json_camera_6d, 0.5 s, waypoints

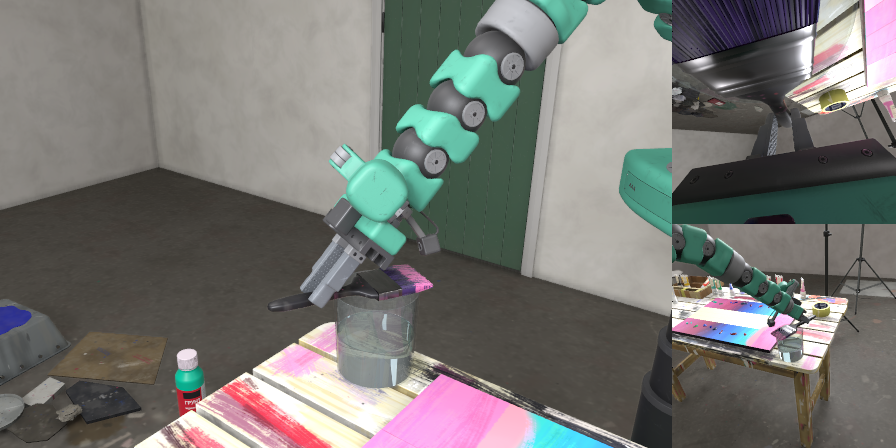R -25 83 763, -61 79 2, 40 34 -85, 20. Camera 1249, 0 -93 -37
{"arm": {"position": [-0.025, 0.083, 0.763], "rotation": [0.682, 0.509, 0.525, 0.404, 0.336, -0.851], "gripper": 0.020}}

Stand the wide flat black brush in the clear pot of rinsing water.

{"arm": {"position": [-0.026, 0.085, 0.763], "rotation": [0.706, 0.476, 0.524, 0.404, 0.337, -0.850], "gripper": 0.038}}
